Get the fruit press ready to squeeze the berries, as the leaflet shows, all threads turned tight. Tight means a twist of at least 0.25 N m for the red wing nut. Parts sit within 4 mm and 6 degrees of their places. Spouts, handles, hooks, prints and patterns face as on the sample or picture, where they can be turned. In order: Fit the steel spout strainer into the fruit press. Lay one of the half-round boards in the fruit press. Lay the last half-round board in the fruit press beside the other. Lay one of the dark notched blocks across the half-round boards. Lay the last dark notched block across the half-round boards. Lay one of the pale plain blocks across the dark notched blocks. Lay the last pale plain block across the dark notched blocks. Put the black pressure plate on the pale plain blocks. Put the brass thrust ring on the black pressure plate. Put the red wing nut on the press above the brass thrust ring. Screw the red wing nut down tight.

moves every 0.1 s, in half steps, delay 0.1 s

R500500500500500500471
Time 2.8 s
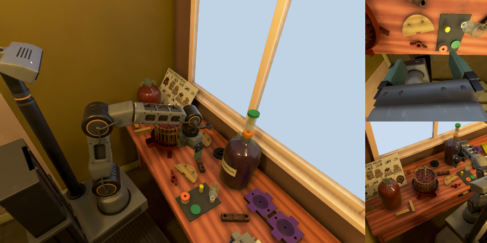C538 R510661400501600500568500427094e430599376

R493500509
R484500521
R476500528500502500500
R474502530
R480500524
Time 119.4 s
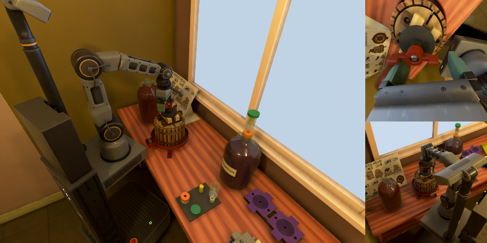C538 R482643467500600500476500403090e413569425

R572502468502486500500
R551502458500484498500
R530502451498484498500
R506500449500486498500
R488500451500486500500
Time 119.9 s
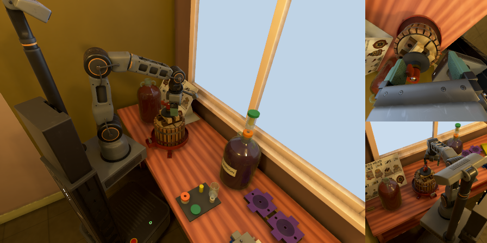C538 R493644456500600500490500401091e418569426

R465500461500486500500
R448500474500484500500
R435500489500484500500
R434500501498484500500
R441500517498486500500
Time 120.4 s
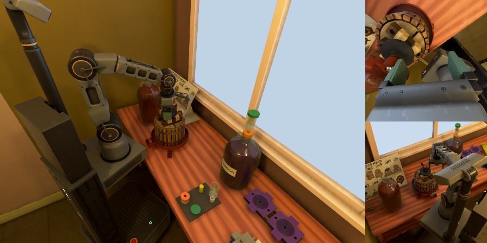C538 R480644450500600500504500400090e404570421

R454500532500486502500
R475502544500484502500
R496502550500484500500
R520502553500484500500
R542502549500484500500
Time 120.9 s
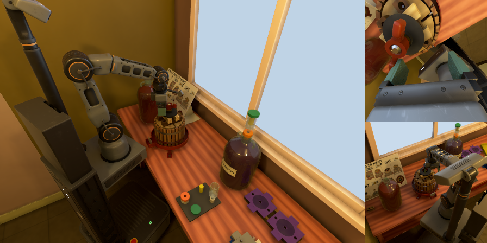C538 R475644461500600500518500402090e406570420

R561502539500486500500
R572502528502486500500
R578502516502484500500
R574502502500484500500
R555500490500488500500
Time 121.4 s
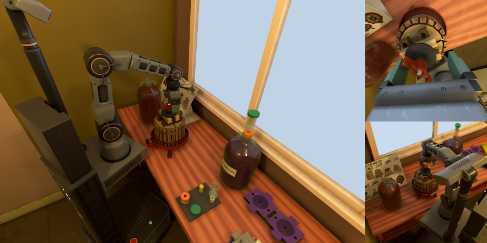C538 R493644467500600500532500405090e422570429

R531500487500492500500
R498502502
R470504520
R450506524
R443508517500500500470
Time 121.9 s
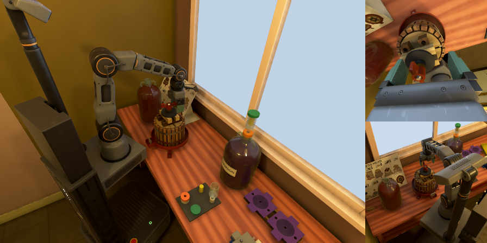C538 R492645469500600500535500406090e422570429

R451510510500500500500
R462510505
R478506502
R492502501
hold
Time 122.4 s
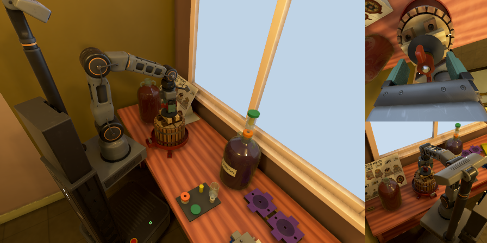C538 R483647471500600500535500406074e417569427

hold
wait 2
R500500500500500500460
R500500500500500500460
R500500500500500500460
hold
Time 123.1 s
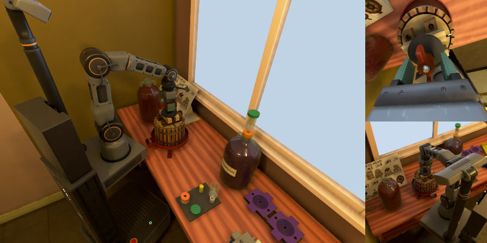C538 R483647471500600500535500406055e417569427

R500500500500500500460
R500500500500500500460
R500500500500500500466
hold
R500500500500514500500
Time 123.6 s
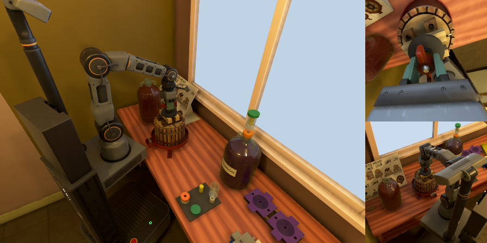C538 R483647471500600500535500406034e417569427

R500500500500538500500
R500500500500564500500
R500500500500586500500
R500500500498602500500
R500500500498608500500
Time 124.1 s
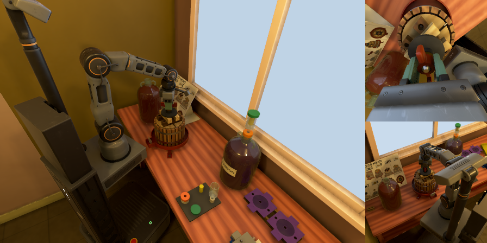C538 R483647471500600501474501404034e417569427

R500500500498602500500
R500500500498588500500
R500500500498574500500
R500500500498566500500
R500500500498556500500
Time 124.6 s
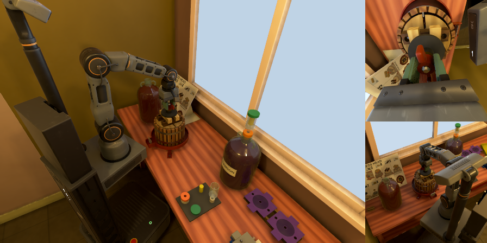C538 R483647471500600501414501449034e417569427

R500500500498544500500
R500500500498536502500
R500500500500532502500
R500500500500526502500
hold
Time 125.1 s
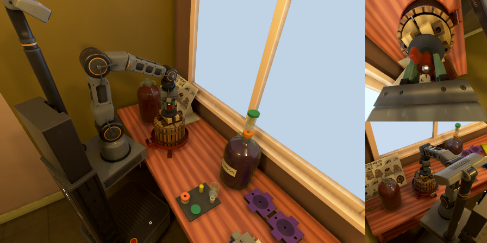C538 R483647471500600501403501477033e417569427

R500500498498508500500
hold
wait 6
R500500500500504502537
hold
hold
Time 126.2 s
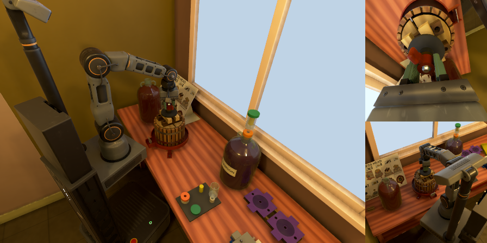C538 R483647471500600501402500479033e417569427

hold
hold
hold
hold
hold
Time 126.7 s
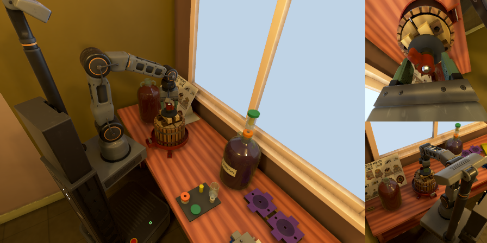C538 R483647471500600500402500480068e417569427

R500492500
R500480500500498498500
R500462500500496498500
R500442502
R499428510
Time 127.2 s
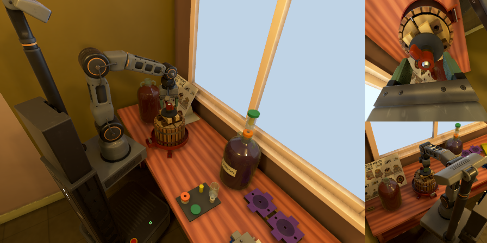C538 R483642471501600500402501479070e415569426

R496424524
R491430539
R490440549
R490454547
R493468535
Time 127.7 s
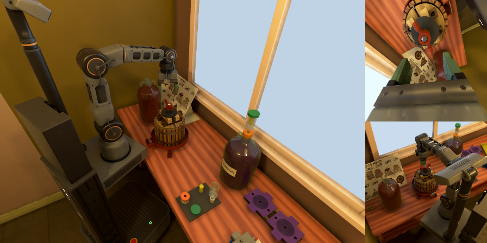C538 R481623479501600500402501479070e416569427

R497482518
R499492508
R500498502
hold
hold
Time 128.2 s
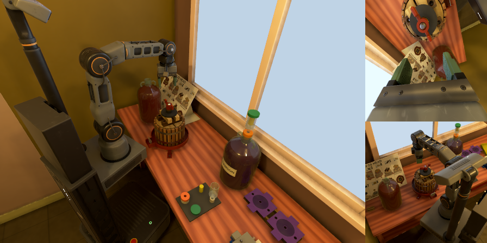C538 R481620483500600500402500479070e417569428

hold
hold
hold
hold
hold
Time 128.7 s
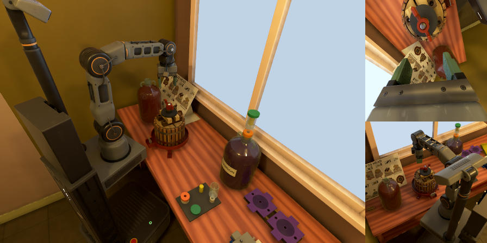C538 R481620483500600500402500479070e417569428

hold
hold
hold
hold
hold
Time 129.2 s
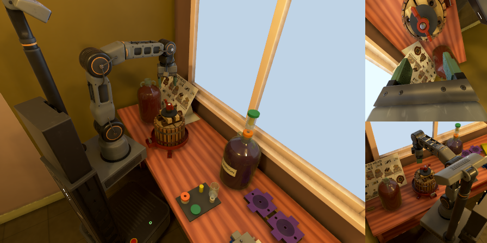C538 R481620483500600500402500479070e417569428

done
